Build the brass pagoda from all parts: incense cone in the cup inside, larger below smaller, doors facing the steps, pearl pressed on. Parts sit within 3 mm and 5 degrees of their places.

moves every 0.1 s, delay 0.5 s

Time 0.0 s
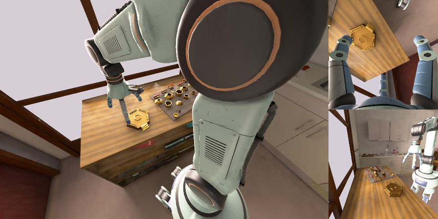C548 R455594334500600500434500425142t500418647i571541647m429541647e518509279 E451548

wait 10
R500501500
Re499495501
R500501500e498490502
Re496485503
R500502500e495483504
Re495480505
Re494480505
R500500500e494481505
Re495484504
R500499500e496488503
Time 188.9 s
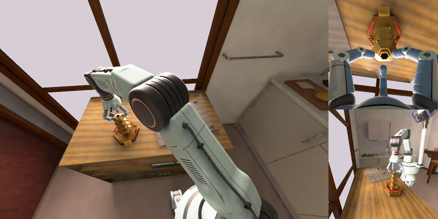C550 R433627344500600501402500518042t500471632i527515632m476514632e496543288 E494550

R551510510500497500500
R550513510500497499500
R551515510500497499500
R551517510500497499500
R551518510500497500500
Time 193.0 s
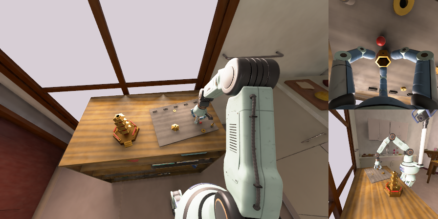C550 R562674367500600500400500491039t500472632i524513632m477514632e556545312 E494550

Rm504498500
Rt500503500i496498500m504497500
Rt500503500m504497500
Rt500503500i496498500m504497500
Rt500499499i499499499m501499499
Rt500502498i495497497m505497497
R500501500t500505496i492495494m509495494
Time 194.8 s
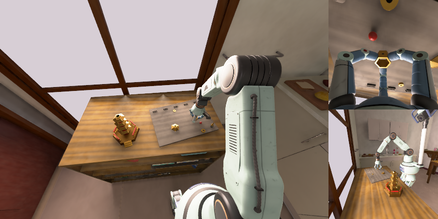C550 R556669366500600500400500497025t500478632i518510631m483509632e552541310 E494550

R450477490500515501500
R450476490500515501500
R450476489500514500500
R448475489500515500500
R449476489499515501500
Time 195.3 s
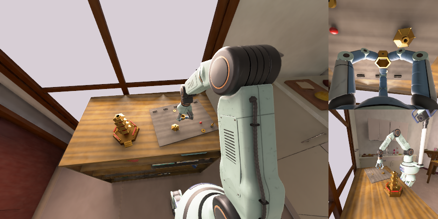C550 R527657360501600500403501526025t500478632i518510631m483509632e537531299 E494550

R450477489499514501500
R449477490500515501500
R449478490500515501500
R449478489500515501500
R449479489500515500500
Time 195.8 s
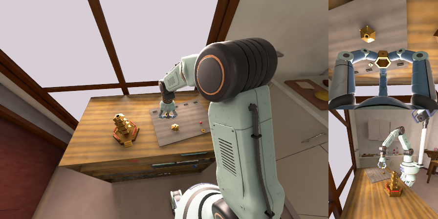C550 R499643354501600501414500552025t500478632i518510631m483509632e527527291 E494550

R449481489500515500500
R450484489500514501500
R450485489500514501500
R449487489500515501500
R452492490500514501500
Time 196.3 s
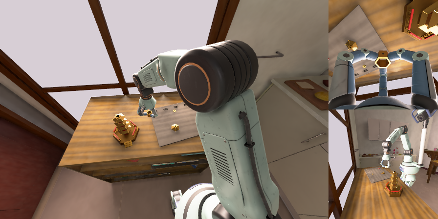C550 R472631349500600501432499573025t500478632i518510631m483509632e516528287 E494550

R457496491500512500500
R469499494500509500500
R482501496500505501500
R493502499500502501500
R498503500
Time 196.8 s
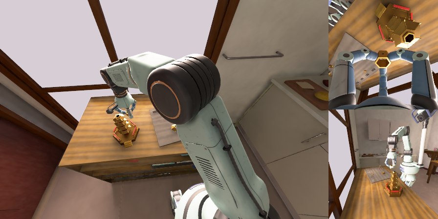C550 R444623343500600501455499589025t500478632i518510631m483509632e503536286 E494550

R500503500
R500502500
hold
hold
R500501501
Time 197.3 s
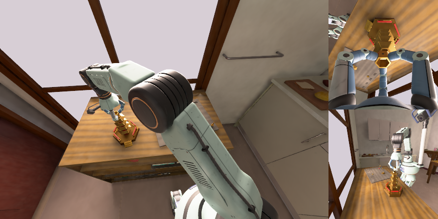C550 R432623340500600501465499594025t500478632i518510631m483509632e497541286 E494550

R500502502
R500503504499501500500
R500505504
R500507503
R500507501
R500506500
